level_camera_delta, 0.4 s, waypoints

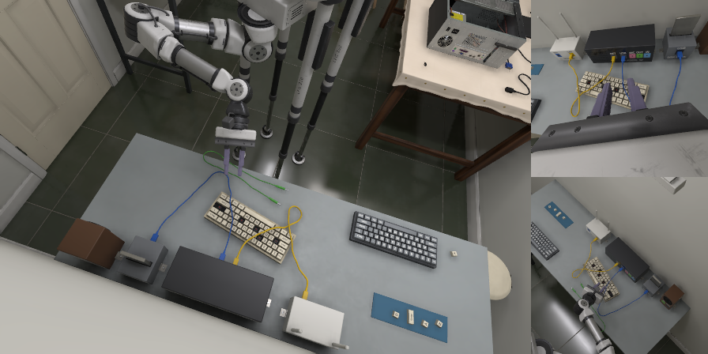R -21 734 384, -4 57 -82, -100 0 5, 28. Base. Camera 945, 9 89 45, 100 -10 0

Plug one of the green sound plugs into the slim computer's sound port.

R543553512501449499503 B500500500
